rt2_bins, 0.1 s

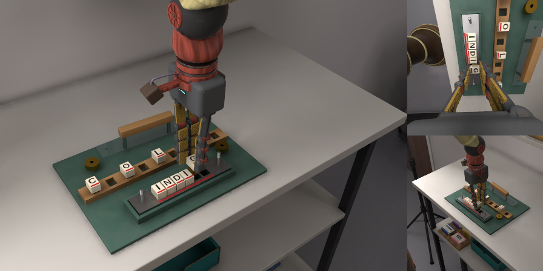R 565 41 70, 0 0 -100, 100 9 0, 23. Camera 69 340 597, 65 -42 -64, -52 -86 3

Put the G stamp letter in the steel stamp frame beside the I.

0 126 128 128 128 128 128 217
